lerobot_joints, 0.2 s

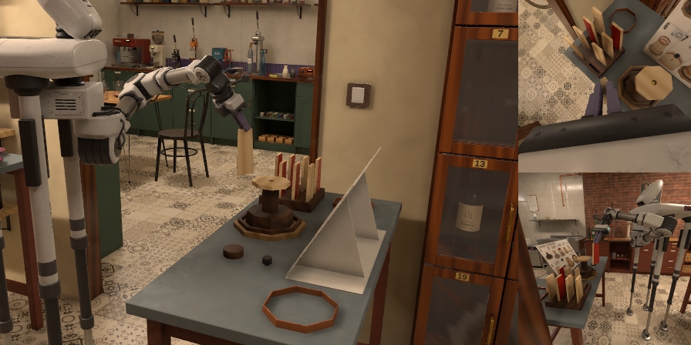R joints -82 108 60 126 91 92 -77, 669 124 292, 53 25 -81, 47 -88 4, 9. Torso joints 594. Base. Camera 562 -1429 587, 10 96 -27, 100 -9 3
{"j1.pos": -82.1, "j2.pos": 108.2, "j3.pos": 59.8, "j4.pos": 126.4, "j5.pos": 91.5, "j6.pos": 92.4, "j7.pos": -77.3, "grip.pos": 8, "t1.pos": 593.9, "forward.pos": 0.0, "left.pos": 0.0, "turn_left.pos": 0.0}

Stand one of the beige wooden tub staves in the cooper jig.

{"j1.pos": -81.9, "j2.pos": 106.5, "j3.pos": 55.4, "j4.pos": 130.1, "j5.pos": 87.5, "j6.pos": 91.2, "j7.pos": -73.6, "grip.pos": 0, "t1.pos": 593.9, "forward.pos": 0.1, "left.pos": 0.0, "turn_left.pos": 0.0}
